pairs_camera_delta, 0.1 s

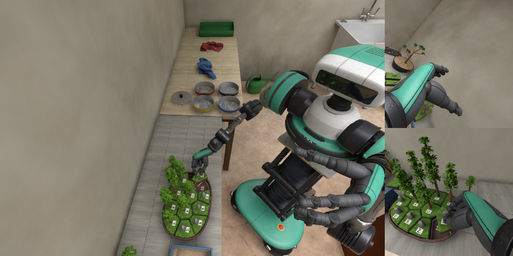R 35 226 994, -5 98 17, -98 -8 15, 3, tips 16 37 124, 15 65 125, 7 45 63, -10 43 56, -22 41 51. L 192 83 343, -95 -19 26, 32 -62 71, 96, tips 15 12 123, 21 -106 124, 4 -106 125, -13 -107 122, -28 -104 102. Base. Camera 1001, -5 -67 -74

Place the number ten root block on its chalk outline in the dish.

R: position x=+8 y=+27 z=-7 rotation rx=+0.4 ry=+2.0 rz=+2.9 grip=-3 thumb thumb_x=+3 thumb_y=+10 thumb_z=-3 index index_x=+1 index_y=-11 index_z=-3 middle middle_x=+0 middle_y=+0 middle_z=+0 ring ring_x=+0 ring_y=+0 ring_z=+0 little little_x=+1 little_y=-1 little_z=+1 | L: position x=+0 y=+0 z=+0 rotation rx=+0.0 ry=+0.0 rz=+0.1 | base forward=+0 left=+0 turn_left=+0.0
